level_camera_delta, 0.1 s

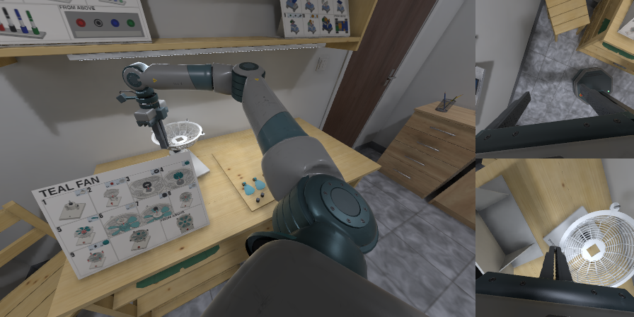R -304 383 543, 1 100 0, 13 0 99, 5. L -568 221 -341, 0 100 0, 56 0 83, 128. Base. Head -56 40. Camera 606, 0 64 77, 100 0 0

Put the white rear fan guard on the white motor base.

R480499496501497501495 L501499500 B500500500
